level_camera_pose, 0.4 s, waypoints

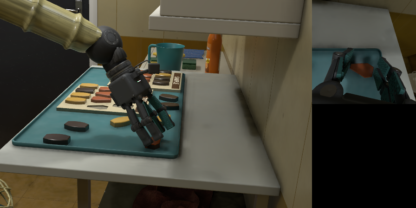R 19 349 844, 57 79 -23, -39 1 -92, 61. Camera 390, 1 32 95, 100 -5 0
R505587461557579477461501408061

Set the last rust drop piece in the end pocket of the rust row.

R505586461557579477461500408049
